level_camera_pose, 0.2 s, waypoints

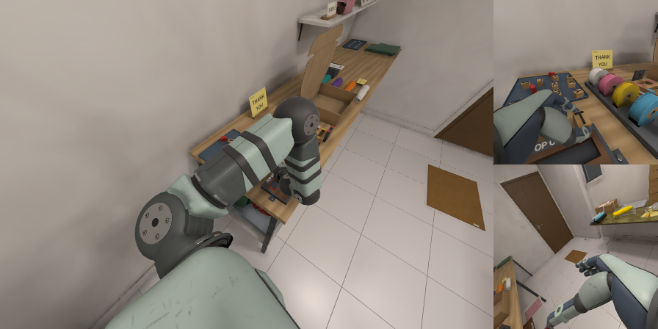R 455 235 16, 9 33 94, 95 24 -18, 81, tips 13 -10 103, 18 89 104, 3 90 105, -11 90 102. L 148 556 447, 47 65 59, 78 1 -62, 14, tips 13 -21 104, 13 -58 105, 5 -38 53, -8 -36 47. Base. Head 49 51. Camera 620, 0 78 62, 100 0 0
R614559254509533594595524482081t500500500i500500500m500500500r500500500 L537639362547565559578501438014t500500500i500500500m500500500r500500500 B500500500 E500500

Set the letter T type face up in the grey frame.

L540642359547565559578501437001t502485496i502515496m500500501r500501501 E498499
